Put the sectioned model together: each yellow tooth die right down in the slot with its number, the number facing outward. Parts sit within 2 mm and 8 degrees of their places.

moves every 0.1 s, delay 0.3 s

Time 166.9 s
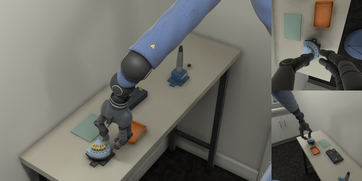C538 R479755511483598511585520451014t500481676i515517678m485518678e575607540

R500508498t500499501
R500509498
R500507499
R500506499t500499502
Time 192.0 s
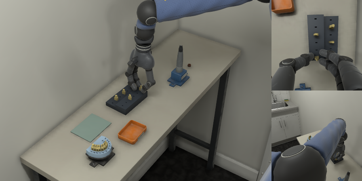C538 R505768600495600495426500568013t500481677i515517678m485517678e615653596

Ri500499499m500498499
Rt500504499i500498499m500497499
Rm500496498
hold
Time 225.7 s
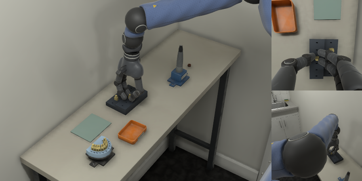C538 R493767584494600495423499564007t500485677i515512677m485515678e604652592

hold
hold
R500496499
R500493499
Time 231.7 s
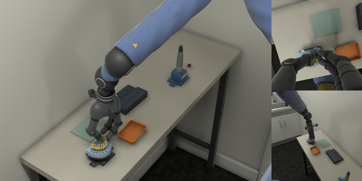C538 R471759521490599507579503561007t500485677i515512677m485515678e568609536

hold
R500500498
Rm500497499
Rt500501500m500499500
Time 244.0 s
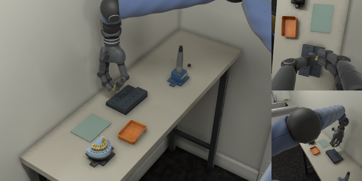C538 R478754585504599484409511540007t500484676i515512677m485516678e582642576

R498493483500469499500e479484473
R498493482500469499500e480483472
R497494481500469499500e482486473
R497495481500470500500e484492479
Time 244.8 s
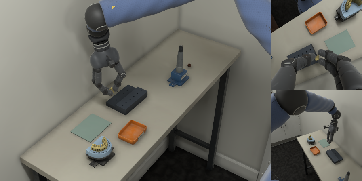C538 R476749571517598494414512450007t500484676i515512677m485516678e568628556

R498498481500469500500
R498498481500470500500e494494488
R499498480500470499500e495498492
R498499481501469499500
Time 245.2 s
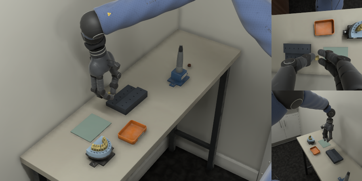C538 R475748565519598501442512420007t500484676i515512677m485516678e565625551

R498499482501469500500e498495492
R498498480500469500500e500498498
R499499481500470500500
R499499482500470500500
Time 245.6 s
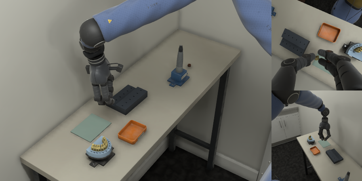C538 R474748556517598511491513401007t500484676i515512677m485516678e564620545

R498499481500469500500
R498498481501469500500
R499499481501470500500e503487488
R499499481500469500500e504487489
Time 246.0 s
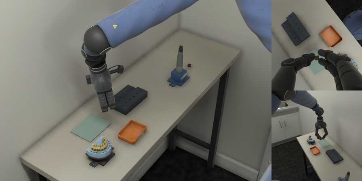C538 R473748549510598517536513408007t500484676i515512677m485516678e566616542

R499499482500469500500
R499499482501470500500
R499500482501470500500
R499500482500469500500
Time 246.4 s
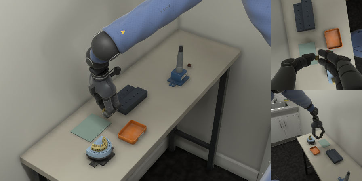C538 R472748541501598521575513435007t500484676i515512677m485516678e568609537

R499500482500469500500m500495498e508492497
R498501483500469501500e508499507
R498501483500469501500e508506517
R499502484500470500500
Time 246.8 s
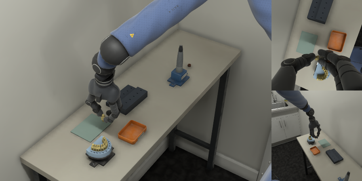C538 R471749534492598520596513476007t500484676i515512677m485516678e571605534

R499504483500470500500
R499505483500469500500
R499508486500470501500
R499511490500474501500e502511517
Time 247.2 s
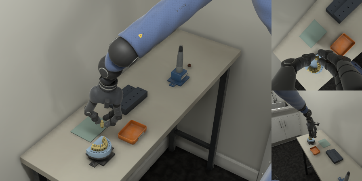C538 R470750527483597515597513522007t500484676i515512677m485515678e575605538

R499514495500485500500e498519523
R500514498499495500500e495519518
R500508499e496510509
R500501498e498504503
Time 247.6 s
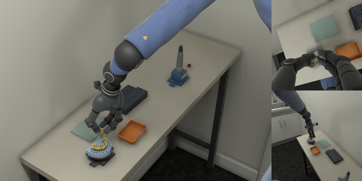C538 R470755523479597508583514555007t500484676i515512677m485515678e575609543

Re498503501
hold
hold
R501500499500499499500
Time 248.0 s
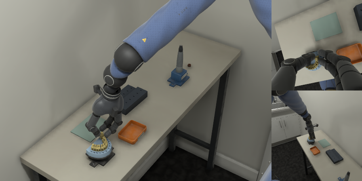C538 R470758523478597507582514555007t500484676i515512677m485515678e575611545

R501501497500498499500
R501501497
R500501498
R500501499500500499500
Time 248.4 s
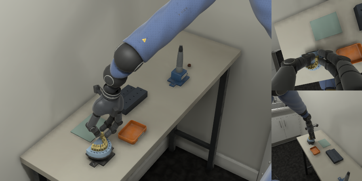C538 R470758523479598507582514556007t500484676i515512677m485515678e575611545

R500501499
R500501499
R500501498
hold
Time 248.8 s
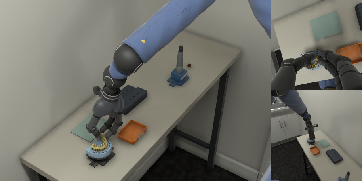C538 R470759523480598507582513556007t500484676i515512677m485515678e574611545

hold
hold
R500500499
Rt500502499m500497499
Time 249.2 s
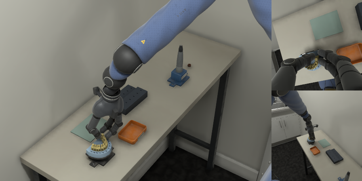C538 R470759522480598507582513556007t500484676i515512677m485515678e574611545

R500500499t500501500m500499500
Rt500499500i500501500m500501500
Rt500498500i500503500m500502500
Rt500497500i500504500m500503500
Ri500503500
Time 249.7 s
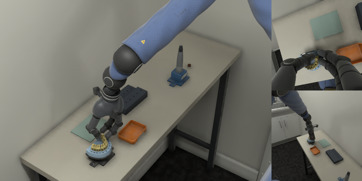C538 R470760522480598507582513556007t500484677i515512677m485516678e574612545

Rm500501500
Ri500502500
hold
hold
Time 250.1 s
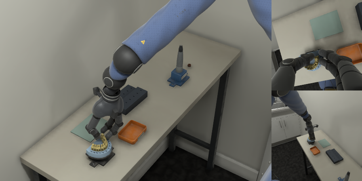C538 R470760523480598507582513556014t500481677i515517677m485518678e574612545

R500498498t500499500i500501501
R500495499
R500493499499500500500
R500491499495499499500
R501490500492499499500
R503492501489499498500
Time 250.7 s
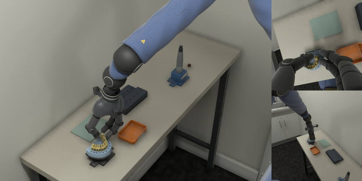C538 R470758522480598506582513556016t500480677i515518678m485518678e575611546

R504494500488499498500
R502497499492500499500
hold
hold
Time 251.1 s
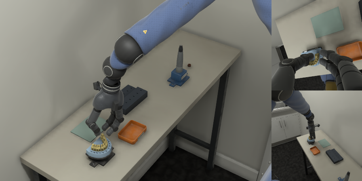C538 R471755523482598491581520555016t500480677i515518678m485518678e581615555

hold
R504498501
R508498502
R508498502
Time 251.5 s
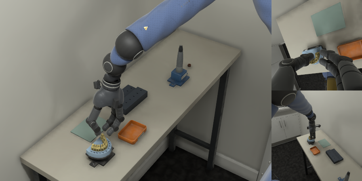C538 R471755522482598489581521554016t500480677i515518678m485518678e581616556

R505499501
R502500499
R500502498
R500503498
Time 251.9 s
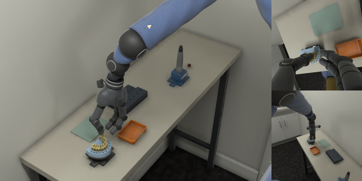C538 R474755524482598489581521554016t500480677i515518678m485518678e584615558

R500503499
R500503499
R500504499
R500505499
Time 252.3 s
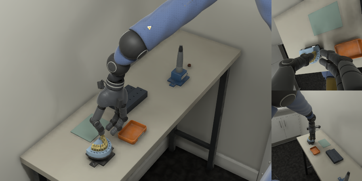C538 R474756524482598489581521554016t500480677i515518678m485518678e584616558

R500507499500500499500
R500509499t500501500
R501509499
R501508499
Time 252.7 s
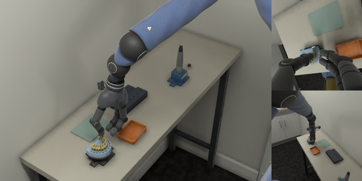C538 R474757524482598488581521554016t500480676i515518678m485518678e583616559

Rt500501501
hold
hold
R501491499e501494495
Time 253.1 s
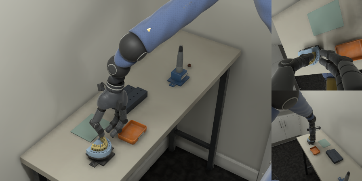C538 R474759524482598488581522554016t500480676i515518678m485518678e583618559

R500477498500500500500t500496501i500505500m500504500e507487493
R500461497t500487500i500513500m500513500
R503453496t500479500i500521500m500520500
R507451493t500475500i500524500m500525500
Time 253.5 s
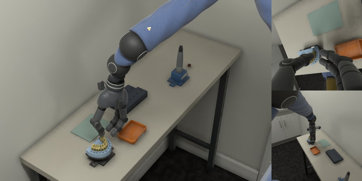C538 R474755524482598488581522554017t500480677i515519678m485519678e585615558

R512457490t500481500i500520500m500520500
R519473486e518484494
R522489484
R515497488
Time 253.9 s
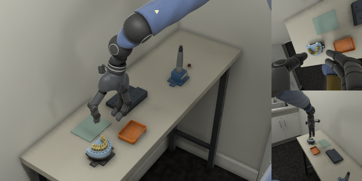C538 R477735521481597488581522554069t500453677i515544679m485545678e594605555

hold
hold
hold
hold
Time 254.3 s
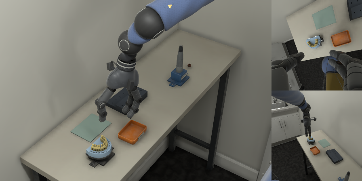C538 R483732517481597488581522554078t500449677i515549678m485549678e599602554

hold
hold
hold
hold
hold
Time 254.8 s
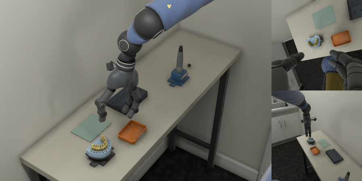C538 R483732517482598488581522554078t500449677i515549678m485549678e599602554

hold
hold
hold
hold
